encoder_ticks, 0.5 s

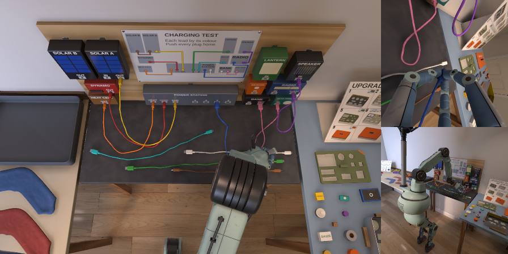R joints 13 41 120 49 -46 53, 486 -272 851, 45 -69 -56, -59 -71 39, 7, tips 0 -16 146, 5 3 145, -11 7 146. Torso joints 263. Base. Camera 178 31 1877, 35 2 -94, 9 -100 1
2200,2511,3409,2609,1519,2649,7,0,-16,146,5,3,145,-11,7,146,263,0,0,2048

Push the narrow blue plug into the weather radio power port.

2182,2400,3448,2391,1585,2655,0,0,-9,143,-1,-1,142,-2,-1,140,263,0,0,2048
